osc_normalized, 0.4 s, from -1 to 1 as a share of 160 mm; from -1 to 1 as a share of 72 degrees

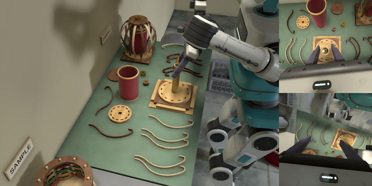R 300 -200 258, 0 1 -100, 0 100 1, 128. L 386 -2 160, 42 0 -91, 0 -100 0, 50. Base. Camera 412 1019 958, 10 -73 -68, -99 -13 -1

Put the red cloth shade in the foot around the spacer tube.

[0.000, 0.000, 0.000, 0.000, 0.000, 0.000, -1.00, 0.002, 0.003, 0.179, 0.000, 0.000, 0.000, 0.22, 0.000, 0.000, 0.000]
